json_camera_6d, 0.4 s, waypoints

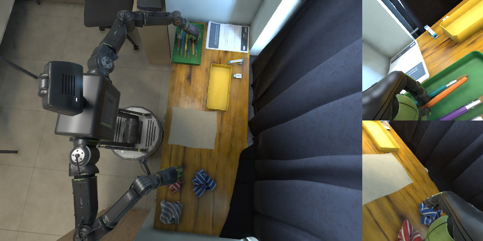R -60 263 937, -1 20 98, 96 -27 6, 96, tips 15 -12 123, 21 106 124, 4 106 125, -13 107 122, -28 104 102. L 87 -554 1258, 5 19 98, -100 -2 5, 7, tips 15 -34 125, 23 -57 126, 7 -56 126, -10 -41 60, -21 -40 54. Base. Camera 1922, 0 -20 -98
{"right": {"position": [-0.060, 0.263, 0.937], "rotation": [-0.272, -0.944, 0.189, 0.962, -0.265, 0.059], "gripper": 0.096, "thumb": [0.015, -0.012, 0.123], "index": [0.021, 0.106, 0.124], "middle": [0.004, 0.106, 0.125], "ring": [-0.013, 0.107, 0.122], "little": [-0.028, 0.104, 0.102]}, "left": {"position": [0.087, -0.554, 1.258], "rotation": [-0.032, 0.981, -0.189, -0.998, -0.023, 0.050], "gripper": 0.007, "thumb": [0.015, -0.034, 0.125], "index": [0.023, -0.057, 0.126], "middle": [0.007, -0.056, 0.126], "ring": [-0.010, -0.041, 0.060], "little": [-0.021, -0.040, 0.054]}, "base": [0.000, 0.000, 0.000]}

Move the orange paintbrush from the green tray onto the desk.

{"right": {"position": [-0.060, 0.263, 0.937], "rotation": [-0.272, -0.944, 0.189, 0.962, -0.265, 0.059], "gripper": 0.096, "thumb": [0.015, -0.012, 0.123], "index": [0.021, 0.106, 0.124], "middle": [0.004, 0.106, 0.125], "ring": [-0.013, 0.107, 0.122], "little": [-0.028, 0.104, 0.102]}, "left": {"position": [0.080, -0.416, 1.193], "rotation": [-0.037, 0.981, -0.191, -0.998, -0.027, 0.051], "gripper": 0.000, "thumb": [0.015, -0.042, 0.123], "index": [0.023, -0.053, 0.125], "middle": [0.006, -0.052, 0.124], "ring": [-0.011, -0.042, 0.059], "little": [-0.021, -0.041, 0.053]}, "base": [0.000, 0.000, 0.000]}
